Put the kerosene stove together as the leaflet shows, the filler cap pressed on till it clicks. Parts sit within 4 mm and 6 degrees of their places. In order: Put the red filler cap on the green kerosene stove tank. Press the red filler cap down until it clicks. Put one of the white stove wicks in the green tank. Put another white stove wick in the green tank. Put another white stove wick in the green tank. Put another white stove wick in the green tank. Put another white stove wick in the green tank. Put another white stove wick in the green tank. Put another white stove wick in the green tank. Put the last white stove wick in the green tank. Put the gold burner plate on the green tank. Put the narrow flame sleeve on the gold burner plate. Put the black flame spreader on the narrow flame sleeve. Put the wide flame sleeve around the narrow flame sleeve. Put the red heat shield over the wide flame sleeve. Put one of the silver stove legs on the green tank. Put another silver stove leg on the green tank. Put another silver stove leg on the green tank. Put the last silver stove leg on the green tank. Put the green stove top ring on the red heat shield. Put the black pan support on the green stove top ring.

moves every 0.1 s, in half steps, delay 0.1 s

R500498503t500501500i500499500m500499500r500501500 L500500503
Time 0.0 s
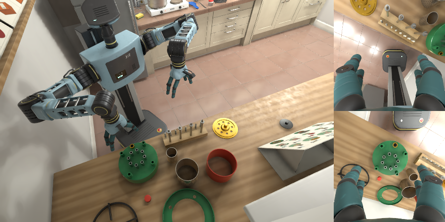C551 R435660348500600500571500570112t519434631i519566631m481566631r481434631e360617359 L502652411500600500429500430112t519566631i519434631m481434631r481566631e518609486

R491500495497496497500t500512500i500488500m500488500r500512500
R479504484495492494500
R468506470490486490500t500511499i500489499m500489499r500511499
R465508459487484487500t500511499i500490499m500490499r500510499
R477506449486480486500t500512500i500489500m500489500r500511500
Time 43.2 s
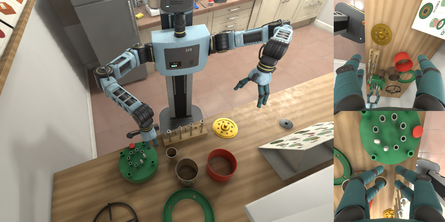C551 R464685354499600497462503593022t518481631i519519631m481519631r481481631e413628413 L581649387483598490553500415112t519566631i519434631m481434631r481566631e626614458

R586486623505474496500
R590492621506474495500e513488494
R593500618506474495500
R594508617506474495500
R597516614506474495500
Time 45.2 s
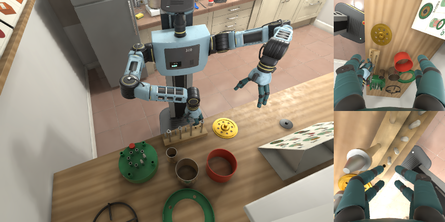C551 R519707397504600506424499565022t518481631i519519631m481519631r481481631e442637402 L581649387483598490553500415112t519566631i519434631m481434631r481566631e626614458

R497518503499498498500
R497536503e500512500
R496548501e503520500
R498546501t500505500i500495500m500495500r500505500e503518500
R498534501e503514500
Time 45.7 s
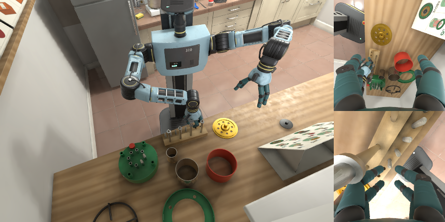C551 R519712397504600505423500564022t518481631i519519631m481519631r481481631e442639402 L581649387483598490553500415112t519566631i519434631m481434631r481566631e626614458

Rt500506500i500495500m500495500r500505500
Rt500506500i500495500m500495500r500505500
Rt500506500i500495500m500495500r500505500
Rt500506500i500495500m500495500r500505500
Rt500500499i500500499m500495500r500505500
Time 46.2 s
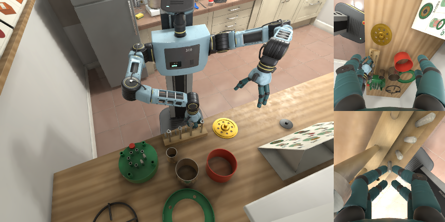C551 R519715397505600505423500564007t518490632i519513632m481511631r481489631e443640402 L581649387483598490553500415112t519566631i519434631m481434631r481566631e626614458

Ri500500499m500495500r500505500
Rt500503499i500497499m500499500r500501500
Rt500508498i500490497m500494497r500506497
Rt500511496i500484494m500489494r500511494
R497490503t500512495i500481492m500485492r500515492
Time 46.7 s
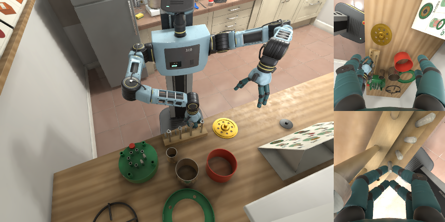C551 R519715397505600505423500564005t518492631i519513631m481506630r481494630e443640402 L581649387483598490553500415112t519566631i519434631m481434631r481566631e626614458

R497472503
R495454504500502500500m500487493r500513493
R493444508502504499500
R484448518502510499500
R471460531500516500500
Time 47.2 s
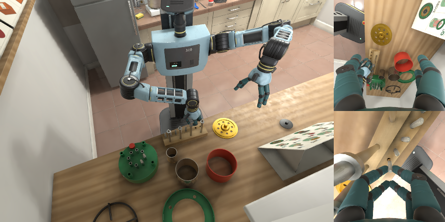C551 R518709397505600505424501565004t518492631i519512631m481506630r481495630e441638402 L581649387483598490553500415112t519566631i519434631m481434631r481566631e626614458

R456474535500522500500
R446480528500526500500
R430480512500528500500
R411476492501534502500
R395470472501538502500
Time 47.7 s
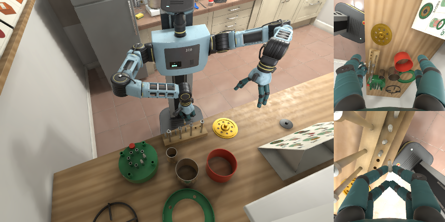C551 R509703402506600504435501576004t518492631i519512631m481506630r481495630e432634404 L581649387483598490553500415112t519566631i519434631m481434631r481566631e626614458

R381464455503542500500
R372462444503542500500
R369460436500542500500e400484560
R370460428501542502500
R373462422501542502500
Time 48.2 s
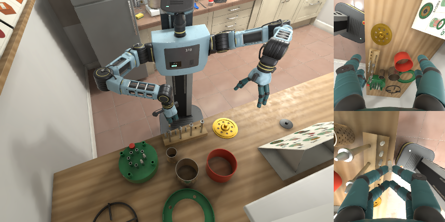C551 R486697392508600503459501591004t518492631i519512631m481506630r481495630e411632413 L581649387483598490553500415112t519566631i519434631m481434631r481566631e626614458

R380464415501542502500
R383466406500542503500
R393470396498544501500
R403476386498544501500
R419482383498542501500
